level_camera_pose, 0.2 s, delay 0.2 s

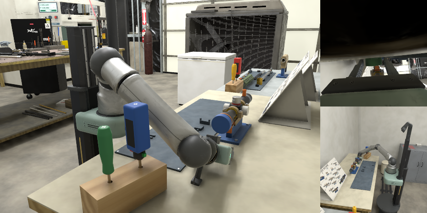R 178 369 712, 46 42 78, -86 0 51, 59. Base. Camera 378, 0 30 96, 100 2 0
R545592428546542578414500551059 B500500500

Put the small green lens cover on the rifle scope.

R545592428546542578414500551019
